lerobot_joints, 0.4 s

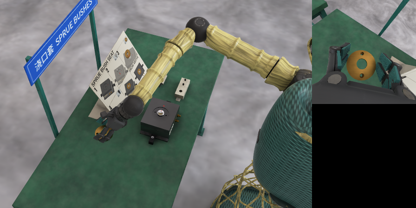R joints 100 18 77 96 60 62 73, 862 142 198, 61 19 -77, 29 -96 -1, 80. Torso joints 656. Camera 392 901 1477, 17 -60 -78, -95 -31 2
{"j1.pos": 99.8, "j2.pos": 18.3, "j3.pos": 76.8, "j4.pos": 95.9, "j5.pos": 60.2, "j6.pos": 61.6, "j7.pos": 72.6, "grip.pos": 71, "t1.pos": 656.3}

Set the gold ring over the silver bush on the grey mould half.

{"j1.pos": 101.7, "j2.pos": 25.9, "j3.pos": 75.6, "j4.pos": 109.2, "j5.pos": 56.5, "j6.pos": 71.4, "j7.pos": 86.2, "grip.pos": 62, "t1.pos": 654.2}
